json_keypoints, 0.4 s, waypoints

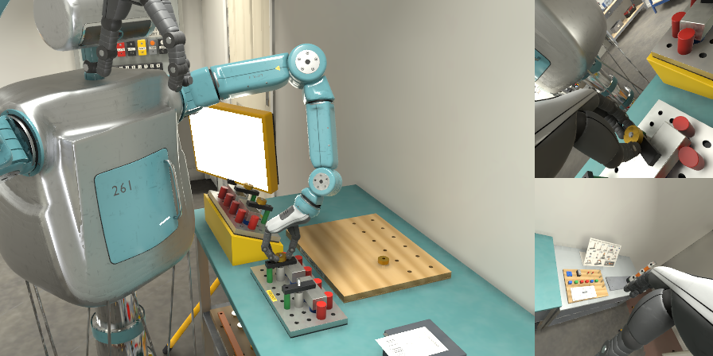R 453 -281 660, 0 0 -100, 100 0 0, 96, tips 15 -12 123, 21 106 124, 4 106 125. L 273 300 92, 1 -1 -100, 76 64 0, 19, tips 17 -29 124, 23 -66 126, 6 -60 124. Base. Camera 896 -705 767, -51 78 -37, 84 54 -2
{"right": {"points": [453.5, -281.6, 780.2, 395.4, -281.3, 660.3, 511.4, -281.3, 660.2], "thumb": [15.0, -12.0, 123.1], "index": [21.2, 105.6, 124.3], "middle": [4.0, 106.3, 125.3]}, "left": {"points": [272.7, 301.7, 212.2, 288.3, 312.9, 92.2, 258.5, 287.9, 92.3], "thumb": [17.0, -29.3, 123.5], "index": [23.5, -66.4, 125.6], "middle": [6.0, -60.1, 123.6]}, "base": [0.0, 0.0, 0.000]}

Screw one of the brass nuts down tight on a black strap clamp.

{"right": {"points": [452.4, -280.7, 780.6, 394.3, -280.5, 660.6, 510.3, -280.4, 660.6]}, "left": {"points": [271.5, 302.0, 212.7, 281.4, 309.2, 92.7, 263.2, 292.8, 92.8], "thumb": [13.2, -48.8, 116.5], "index": [22.0, -53.2, 121.8], "middle": [5.8, -56.0, 122.1]}, "base": [0.1, 0.0, 0.000]}
